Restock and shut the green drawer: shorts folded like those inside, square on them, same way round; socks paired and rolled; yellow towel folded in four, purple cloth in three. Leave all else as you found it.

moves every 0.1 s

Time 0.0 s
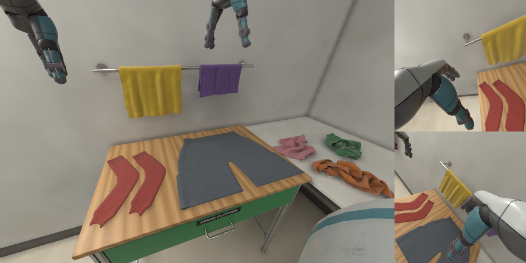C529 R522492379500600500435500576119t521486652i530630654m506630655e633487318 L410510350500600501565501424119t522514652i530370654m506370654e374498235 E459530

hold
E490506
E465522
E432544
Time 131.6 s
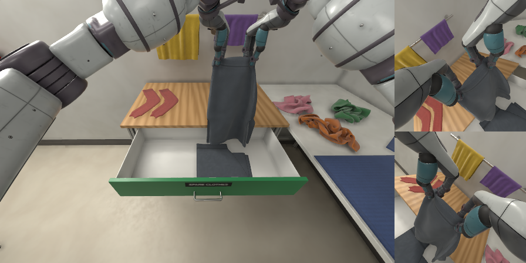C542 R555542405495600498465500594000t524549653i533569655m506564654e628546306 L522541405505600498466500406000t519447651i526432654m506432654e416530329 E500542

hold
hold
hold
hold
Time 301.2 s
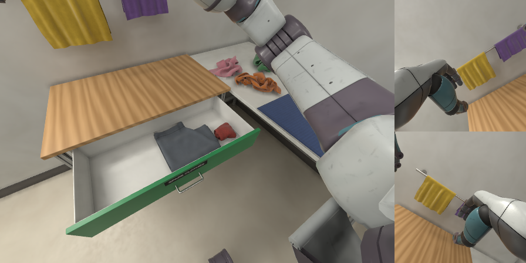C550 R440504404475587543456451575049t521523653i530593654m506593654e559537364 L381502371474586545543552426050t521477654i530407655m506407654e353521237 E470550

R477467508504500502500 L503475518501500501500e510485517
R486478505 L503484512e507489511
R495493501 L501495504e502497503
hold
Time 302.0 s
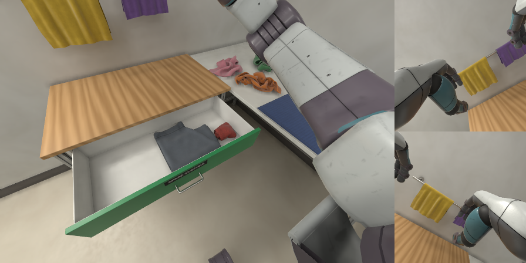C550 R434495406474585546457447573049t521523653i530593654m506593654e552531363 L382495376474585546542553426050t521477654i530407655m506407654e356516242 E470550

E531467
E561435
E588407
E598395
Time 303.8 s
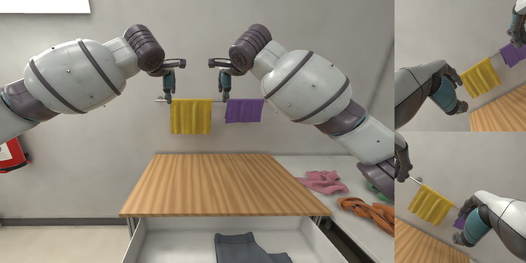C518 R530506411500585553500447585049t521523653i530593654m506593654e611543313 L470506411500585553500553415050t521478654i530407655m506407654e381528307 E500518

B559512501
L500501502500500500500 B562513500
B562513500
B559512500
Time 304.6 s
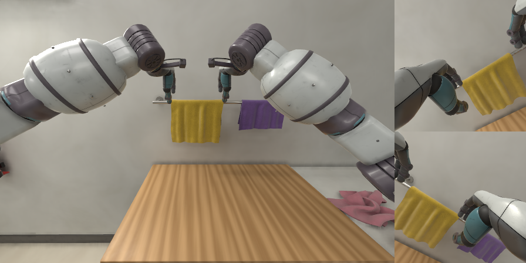C518 R530507411500585552500448585049t521523653i530593654m506593654e611543312 L470507411500585552500552415050t521477654i530407655m506407654e381527306 E500518

hold
hold
hold
hold
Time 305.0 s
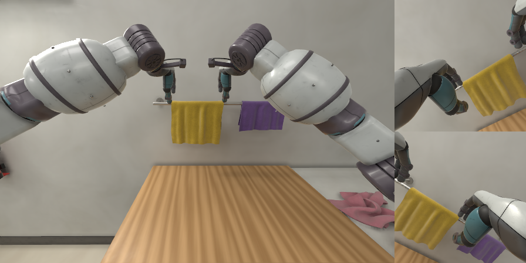C518 R530506411500585553500447585049t521523653i530593654m506593654e611543315 L470506411500585553500553415050t521478654i530407655m506407654e380528309 E500518

hold
hold
hold
L500499499
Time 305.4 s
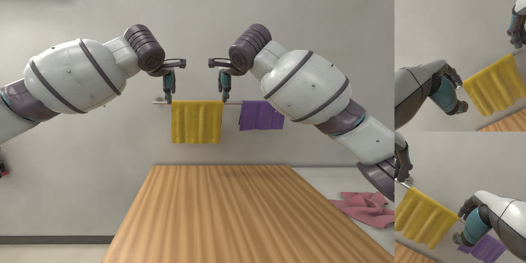C518 R530507411500585553500447585049t521523653i530593654m506593654e611543314 L470507411500585553500553415050t521477654i530407655m506407654e380527308 E500518

hold
hold
hold
R500500513504500500500t500498500i500501500m500501500 L501500514504500500500t500501500i500499500m500499501
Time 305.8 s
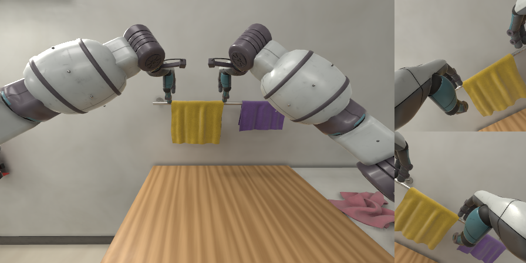C518 R530506411500585553500447585049t521523653i530593654m506593654e611543314 L470506411500584554500554416050t521478654i530407655m506407654e380528308 E500518

R500499525508500500500 L503498525508500500500
R500501530509500500500 L504499530509500500500m500499500
R501501528510500500500 L504500529510500500500e507506506
R500501525510500500500 L503500526510500500500
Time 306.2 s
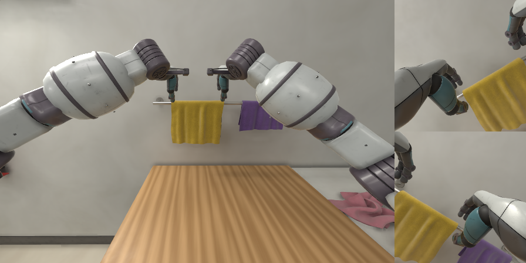C518 R530506423500577564500436577052t521522653i530594654m506594654e609546315 L472505424500577564500564423052t521478654i530406655m506406654e384530311 E500518

R500501523510500500500 L502499523510500500500
R500501521510500500500e498510501 L501501521510500500500
R500503520510500500500e500510500 L501503521510500500500
R500504519508500500500e499509500 L501504520508500500500
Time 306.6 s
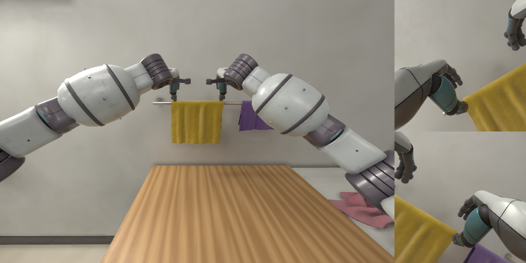C518 R530506433501568573500427568052t521522653i530594654m506594654e608550316 L473505433500568573499573432052t521478654i530406655m506405654e386534313 E500518

R500507518506500500500 L500507518506500499500
R500510516504500500500 L500510516504500499500
R499516515503499500500 L499515514503500500500
R500517513504500500500 L499517513504500500500
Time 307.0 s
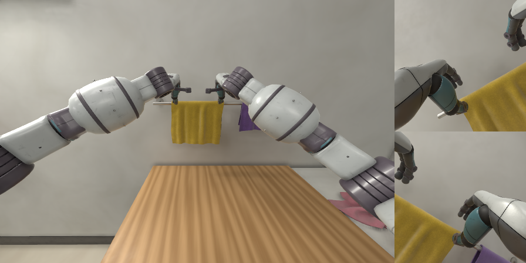C518 R531511440500564577500423564052t521522653i530594654m506594654e606555317 L473510440500564577500577436052t521478654i530406655m506405654e388539315 E500518

R501518511504500500500 L500518511504500500500e499512500
R500512507 L500512507
R500504502
L500499499
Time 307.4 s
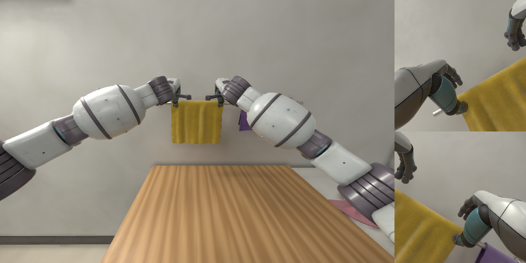C518 R530515442500562579500421562052t521522653i530594654m506594654e606559316 L473514443500562579500579438052t521478654i530406655m506405654e388542315 E500518

hold
hold
hold
R500501501 L500501501
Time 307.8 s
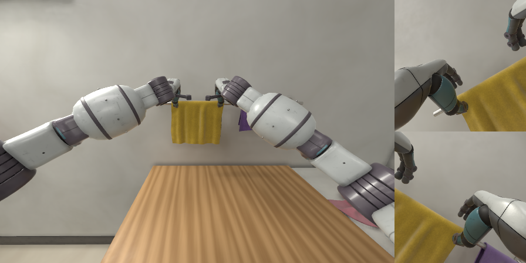C518 R531515442500562579500421562052t521522653i530594654m506594654e606559316 L473514443500562579500579438052t521478654i530406655m506405654e388542315 E500518

R500501501 L499500501
hold
L500500500
hold
hold
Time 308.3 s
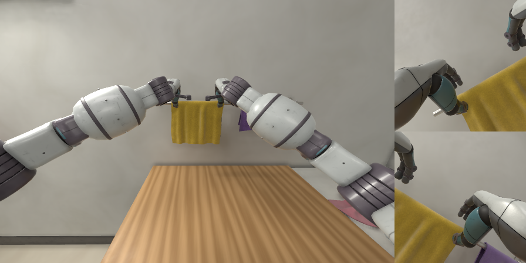C518 R531515443500562579500421562052t521522653i530594654m506594654e606559317 L473514443500562579500579438052t521478654i530406655m506405654e388542315 E500518

R500502503t500501500 L500502503t500499500
R500505506t500505500i500497500m500499500 L500505506t501495499i500502500m500501500
R500507508t500501500i500499500 L500507508t500498500i500501500
R501507508t500502500i500498500 L500507508t500498500i500501500
